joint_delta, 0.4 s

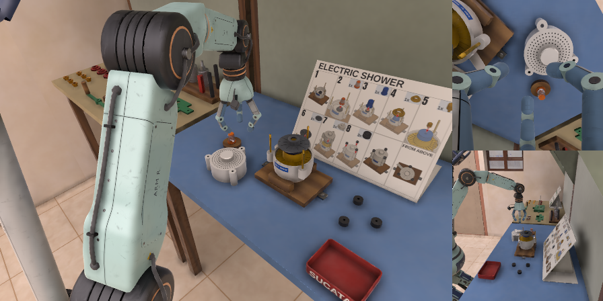R joints -20 17 84 -4 69 -75, 478 167 187, 1 1 -100, -10 100 1, 52, tips 0 -35 146, 30 17 146, -29 17 146. Torso joints 185. Camera -94 -310 658, 58 55 -60, 62 -77 -11

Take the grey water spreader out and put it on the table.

R614512437522551388501t500500500i500500500m500500500
